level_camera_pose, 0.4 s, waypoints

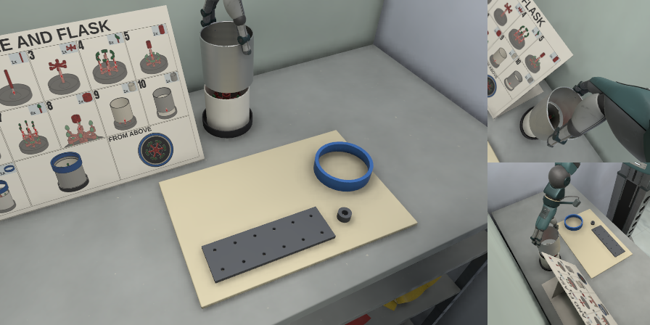R -30 360 677, 5 100 -5, -64 7 76, 96, tips 15 -2 126, 21 111 121, 4 110 123. Base. Camera 573, 0 72 70, 100 1 0
R493590419505600495436507576096t500500500i500500500m500500500 B500500500

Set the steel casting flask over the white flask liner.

R491592421504600496436506576084t500532501i499481505m501487501
